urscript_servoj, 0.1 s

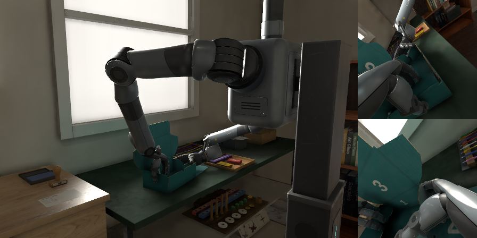R joints 19 39 -34 63 140 -47 -18, 542 -145 846, -15 97 -20, 98 11 -17, 96, tips 35 -31 113, 31 120 116, 6 117 123, -12 33 67. L joints 85 42 -131 96 43 9 33, 497 38 860, 2 -4 -100, -14 99 -4, 50, tips 17 -14 124, 27 -80 125, 6 -81 124, -13 -40 65. Torso joints 769. Base. Camera -291 869 1296, 63 -76 -16, -77 -63 0
servoj([0.3361, 0.6784, -0.6003, 1.0940, 2.4398, -0.8172, -0.3180]) # right
rq_move(0) # right
set_thumb([0.035, -0.031, 0.113]) # right
set_index([0.031, 0.120, 0.116]) # right
set_middle([0.006, 0.117, 0.123]) # right
set_ring([-0.012, 0.033, 0.067]) # right
servoj([1.4804, 0.7403, -2.2790, 1.6776, 0.7546, 0.1624, 0.5796]) # left
rq_move(121) # left
set_thumb([0.017, -0.014, 0.124]) # left
set_index([0.027, -0.080, 0.125]) # left
set_middle([0.006, -0.081, 0.124]) # left
set_ring([-0.013, -0.040, 0.065]) # left
set_torso([0.769])
set_base([0.000, 0.000, 0.0000])

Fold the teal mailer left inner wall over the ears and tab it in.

servoj([0.3265, 0.6460, -0.5775, 1.0584, 2.4382, -0.8345, -0.3835]) # right
set_thumb([0.020, -0.028, 0.116]) # right
set_index([0.030, 0.118, 0.118]) # right
set_ring([-0.013, 0.033, 0.067]) # right
servoj([1.4992, 0.7212, -2.3031, 1.6720, 0.7599, 0.1535, 0.5953]) # left
rq_move(171) # left
set_thumb([0.017, -0.019, 0.124]) # left
set_index([0.027, -0.075, 0.125]) # left
set_middle([0.006, -0.078, 0.124]) # left
set_ring([-0.013, -0.040, 0.064]) # left
set_base([0.000, 0.000, -0.0001])
